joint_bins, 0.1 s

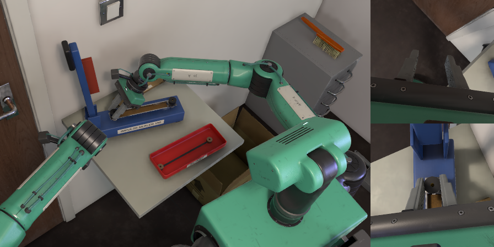R joints 83 14 -87 73 -79 57 -33, 682 101 95, 5 58 -81, 100 -7 0, 26. L joints 102 64 -97 127 73 -97 -75, 510 344 178, 30 29 -91, 69 -72 0, 46. Torso joints 566. Base. Camera -93 466 1216, 45 -40 -80, -53 -84 12

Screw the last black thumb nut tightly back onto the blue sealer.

134 129 118 139 106 119 177 38 128 128 128 128 128 128 128 106 128 128 128 128
